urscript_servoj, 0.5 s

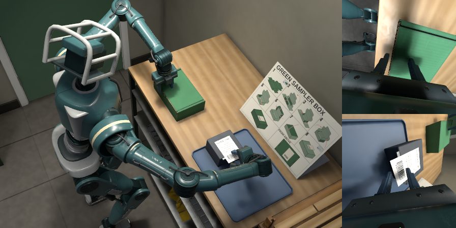R joints 99 66 -108 59 -40 89 -10, 491 -425 85, 2 67 -74, 1 74 67, 37. L joints 112 22 -108 109 -77 75 -6, 400 42 83, 6 0 -100, 100 2 6, 52. Torso joints 361. Base. Camera -161 -985 1490, 30 51 -81, 88 -47 3
servoj([1.7202, 1.1471, -1.8823, 1.0274, -0.6956, 1.5573, -0.1687]) # right
rq_move(169) # right
servoj([1.9553, 0.3843, -1.8815, 1.9020, -1.3415, 1.3052, -0.1133]) # left
rq_move(134) # left
set_torso([0.361])
set_base([0.000, 0.000, 0.0000])

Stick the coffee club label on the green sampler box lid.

servoj([1.7606, 1.1538, -1.8668, 1.0642, -0.7114, 1.5686, -0.1117]) # right
rq_move(205) # right
servoj([1.9533, 0.3841, -1.8837, 1.9016, -1.3435, 1.3039, -0.1142]) # left
